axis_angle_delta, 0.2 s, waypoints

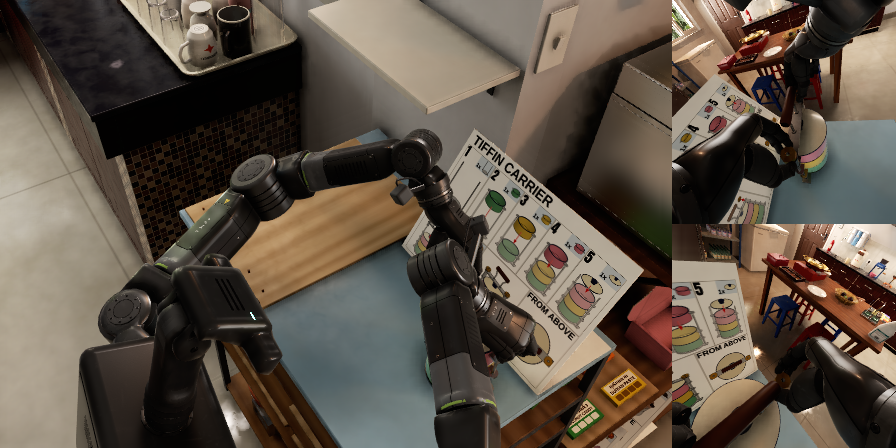R 613 -64 198, 23 17 -96, 59 -81 0, 17, tips 15 30 124, 24 61 125, 6 65 125, -10 43 56, -22 41 51. L 595 80 196, -23 -18 -96, -59 80 0, 19, tips 17 -30 124, 25 -64 126, 6 -64 125, -10 -43 56, -22 -42 50. Base. Camera 111 -484 1088, 30 62 -73, 90 -43 1

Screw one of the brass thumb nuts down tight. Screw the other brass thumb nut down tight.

right position: 0.0 0.0 0.1; gripper: 1.6; thumb: 0.0 -0.1 0.0; index: 0.0 0.1 0.0; middle: 0.0 0.1 0.0; ring: 0.0 0.0 0.0; little: 0.0 0.0 0.0
left position: -0.1 -0.1 0.1; rotation: -0.06 0.11 -0.99 0.5; gripper: 1.8; thumb: 0.0 0.1 0.0; index: 0.0 -0.1 0.0; middle: 0.0 -0.1 0.0; ring: 0.0 0.1 0.0; little: 0.0 0.0 0.0
base: 0.0 0.0 0.0
